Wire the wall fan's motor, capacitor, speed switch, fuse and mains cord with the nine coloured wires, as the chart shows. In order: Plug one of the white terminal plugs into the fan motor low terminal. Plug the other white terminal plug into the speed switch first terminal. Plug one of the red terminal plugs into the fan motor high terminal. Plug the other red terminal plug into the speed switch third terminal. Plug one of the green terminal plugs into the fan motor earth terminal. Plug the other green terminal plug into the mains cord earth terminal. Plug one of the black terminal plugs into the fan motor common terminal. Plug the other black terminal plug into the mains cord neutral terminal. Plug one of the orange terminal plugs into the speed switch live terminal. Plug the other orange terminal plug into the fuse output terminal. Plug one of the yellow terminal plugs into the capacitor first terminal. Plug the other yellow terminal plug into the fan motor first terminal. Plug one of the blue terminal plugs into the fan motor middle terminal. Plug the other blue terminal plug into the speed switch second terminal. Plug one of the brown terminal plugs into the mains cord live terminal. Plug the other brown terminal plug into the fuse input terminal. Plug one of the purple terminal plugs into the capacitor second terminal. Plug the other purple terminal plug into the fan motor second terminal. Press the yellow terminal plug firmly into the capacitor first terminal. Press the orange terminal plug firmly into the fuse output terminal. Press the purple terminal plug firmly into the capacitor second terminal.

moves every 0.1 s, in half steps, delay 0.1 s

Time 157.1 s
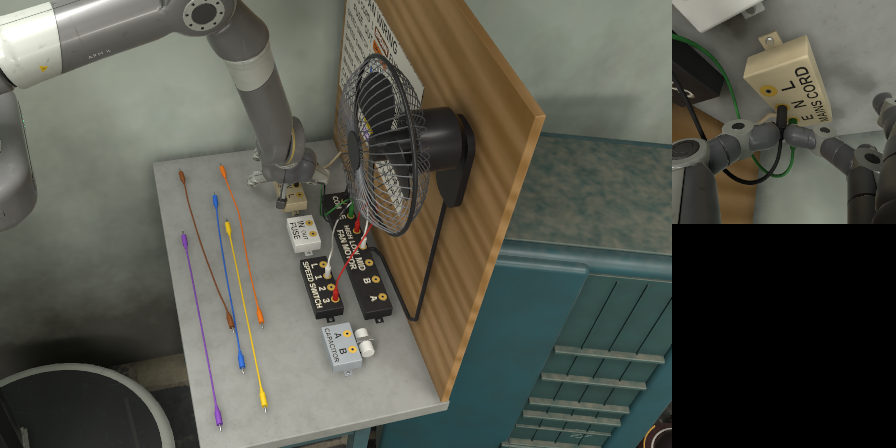C547 R491788557511584554402500520003t500484659i530595676m500510661r470594676e454640492

hold
hold
R498510498
R498504498
R498500498
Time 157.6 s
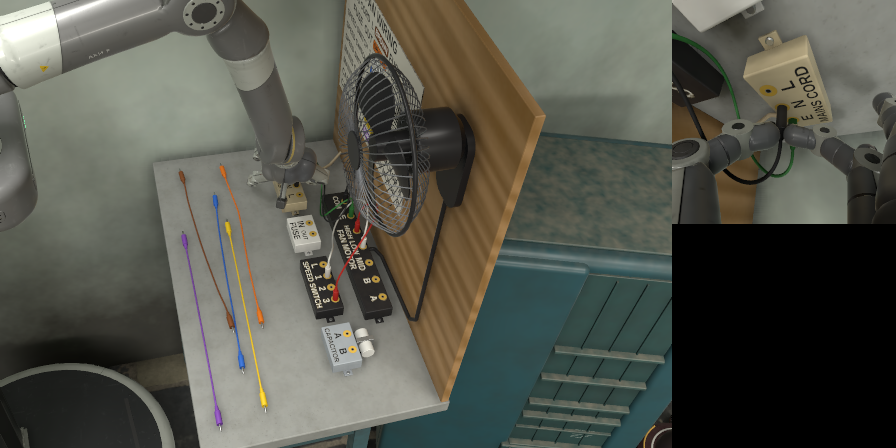C547 R491788557511584553402500520003t500484659i530595676m500510661r470594676e453640493

R498496498
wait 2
Rm500475482
Rt500511492i500508496m500483487r500508496
Rt500502497i500517491m500498495r500520489
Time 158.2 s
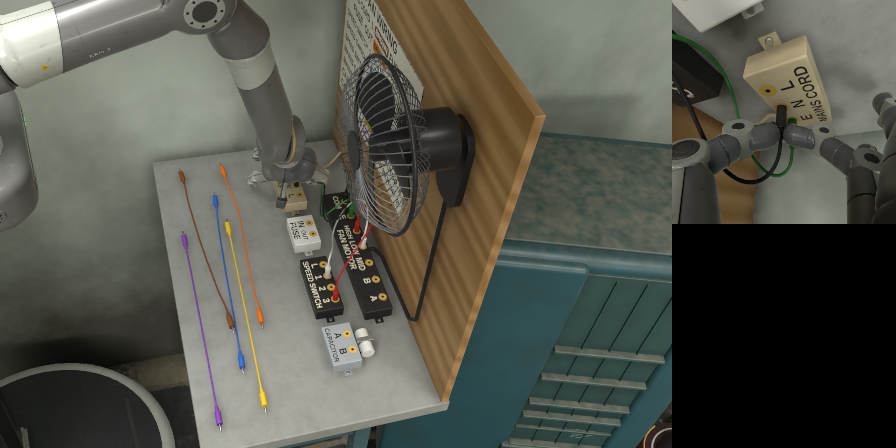C547 R491788557511584553402500519002t500484659i530595676m500509661r470594676e453639492

Rt500494500i500521487m500509499r500524486
Rt500493500i500518488m500511499r500520487
Rt500493500i500514489m500511501r500513490
Rt500497499i500509492m500505500
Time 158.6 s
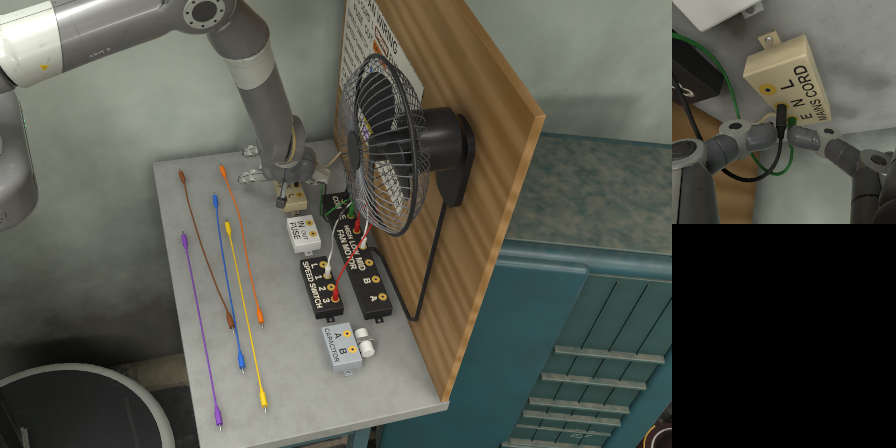C547 R491787557511584554402500519015t500479659i530618663m500517660r470620661e453639492

hold
hold
R500494496
R499486492i500501500
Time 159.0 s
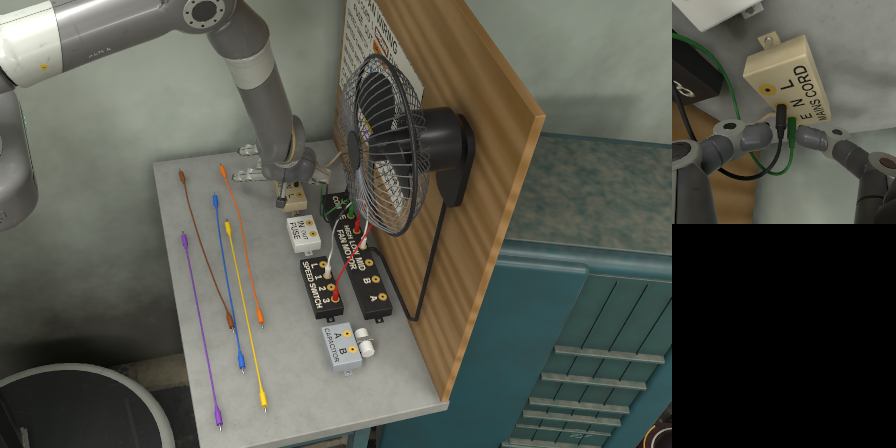C547 R491787556511584553402500519020t500477657i530624657m500520660r470625657e453639492

R497476486
R496464480498500498500
R493454471493496491500
R491446463489494485500
